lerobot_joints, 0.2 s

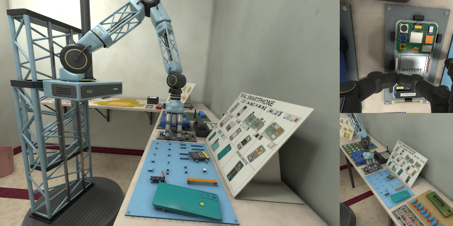R joints -41 43 -27 126 42 20 57, 552 139 19, 2 -7 -100, 23 -97 8, 0, tips 0 -12 158, 30 100 174, 0 9 160, -30 100 174. Torso joints 532. Camera 740 -684 314, -25 94 -22, 96 27 6
{"j1.pos": -41.0, "j2.pos": 42.6, "j3.pos": -26.6, "j4.pos": 125.7, "j5.pos": 42.0, "j6.pos": 20.0, "j7.pos": 57.0, "grip.pos": 0, "thumb_x.pos": 0.0, "thumb_y.pos": -11.6, "thumb_z.pos": 158.1, "index_x.pos": 30.3, "index_y.pos": 99.8, "index_z.pos": 173.9, "middle_x.pos": 0.0, "middle_y.pos": 8.6, "middle_z.pos": 160.4, "ring_x.pos": -30.3, "ring_y.pos": 99.9, "ring_z.pos": 173.7, "t1.pos": 531.5}

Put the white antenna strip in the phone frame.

{"j1.pos": -40.1, "j2.pos": 43.1, "j3.pos": -25.6, "j4.pos": 125.9, "j5.pos": 42.5, "j6.pos": 19.0, "j7.pos": 56.4, "grip.pos": 0, "thumb_x.pos": 0.0, "thumb_y.pos": -9.1, "thumb_z.pos": 156.4, "index_x.pos": 30.3, "index_y.pos": 99.9, "index_z.pos": 173.9, "middle_x.pos": 0.0, "middle_y.pos": 3.7, "middle_z.pos": 157.9, "ring_x.pos": -30.3, "ring_y.pos": 100.9, "ring_z.pos": 173.7, "t1.pos": 531.5}
